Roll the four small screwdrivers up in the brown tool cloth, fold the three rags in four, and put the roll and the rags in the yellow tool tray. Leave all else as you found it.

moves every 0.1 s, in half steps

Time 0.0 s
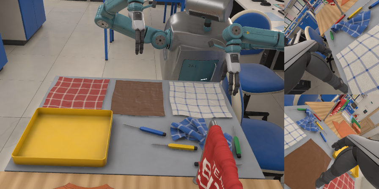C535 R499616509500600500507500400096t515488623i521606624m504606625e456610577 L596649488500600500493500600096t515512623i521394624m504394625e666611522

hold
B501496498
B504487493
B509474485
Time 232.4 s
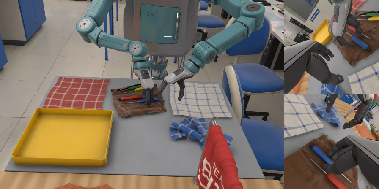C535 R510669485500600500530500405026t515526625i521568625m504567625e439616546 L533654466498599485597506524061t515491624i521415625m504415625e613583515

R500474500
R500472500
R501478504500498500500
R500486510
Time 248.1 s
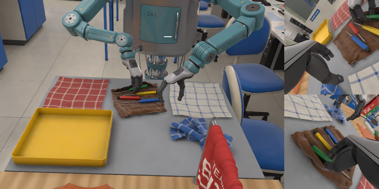C535 R497668507500600500542500409014t516532625i522561625m504561626e420615560 L533654466498599485597506524061t515491624i521415625m504415625e613583515

R502486487500510500500
R502484487500508500500
R502482489500506500500
R500482490
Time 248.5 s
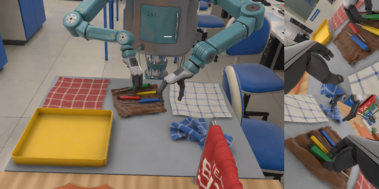C535 R498665504500600500537500407014t516532625i522561625m504561626e422615558 L533654466498599485597506524061t515491624i521415625m504415625e613583515

R500482490500500500500
R498484492500496500500
R499484494500494500500
R499486494500494500500
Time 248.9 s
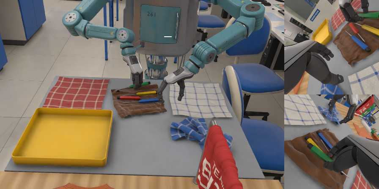C535 R497662503500600500538500408014t516532625i522561625m504561626e421613557 L533654466498599485597506524061t515491624i521415625m504415625e613583515

R501488496500494500500
R500492498500494500500
R500494498
hold
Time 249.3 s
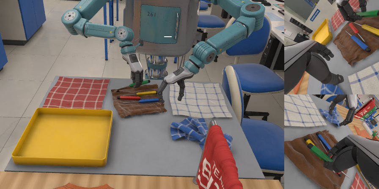C535 R497659502500600500542500409014t516532625i522561625m504561626e421611556 L533654466498599485597506524061t515491624i521415625m504415625e613583515

hold
hold
R500500500500492500500
R498498500500484500500
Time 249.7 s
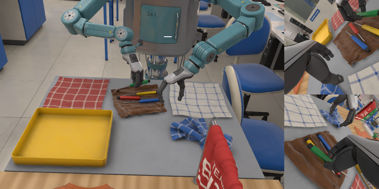C535 R497659502500600500546500411014t516532625i522561625m504561626e421611556 L533654466498599485597506524061t515491624i521415625m504415625e613583515

R496498501500480500500
R498498500500478500500e487480496
R498500500500476500500
R498498498500476500500
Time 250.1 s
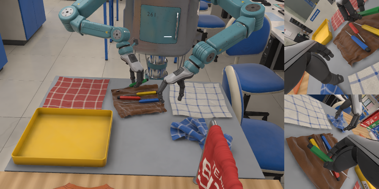C535 R497659502500600500560500420014t516532625i522561625m504561626e418607556 L533654466498599485597506524061t515491624i521415625m504415625e613583515

R498498500500474500500
R498498500500472500500
R496498499500472500500
R496498499500470498500
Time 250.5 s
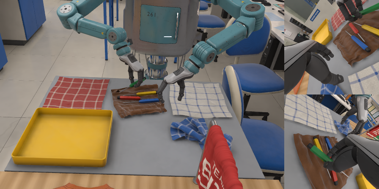C535 R496658502500600499575500434014t516532625i522561625m504561626e416604555 L533654466498599485597506524061t515491624i521415625m504415625e613583515

R498500500502470500500
R498498500502468500500
R498498500500468500500
R496498499500466500500
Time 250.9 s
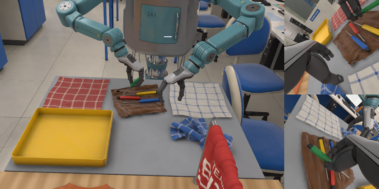C535 R496658502500600500588500453014t516532625i522561625m504561626e416601553 L533654466498599485597506524061t515491624i521415625m504415625e613583515

R496500501500466500500
R498500498500464500500
R496500501500464500500
R496498499500464500500
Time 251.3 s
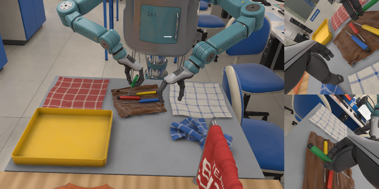C535 R495658502500600500598500478014t516532625i522561625m504561626e418600551 L533654466498599485597506524061t515491624i521415625m504415625e613583515

R496498501500464500500e515494483
R498500500500462500500
R498500498500462500500
R498500498500462500500
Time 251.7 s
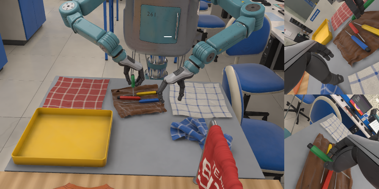C535 R494658502500600500600500506014t516532625i522561625m504561626e421599548 L533654466498599485597506524061t515491624i521415625m504415625e613583515

R496500499500462500500
R496500501500464500500
R498500500500478500500
R498500500498492502500
